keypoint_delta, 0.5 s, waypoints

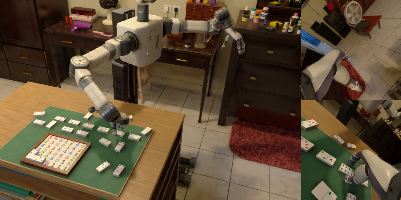R -149 948 1161, 2 100 3, 33 -4 94, 43, tips 15 17 124, 24 76 126, 6 76 126, -10 40 66, -21 39 59. L 507 704 1638, 0 100 0, -80 0 60, 96, tips 15 12 123, 21 -106 124, 4 -106 125, -13 -107 122, -28 -104 102. Base. Camera 1814, 1 55 84, 100 -2 0

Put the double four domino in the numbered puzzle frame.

R502513500503499511496500491t500505500i500494500m500494500r500500500l500500499 L500500500500500500500500500
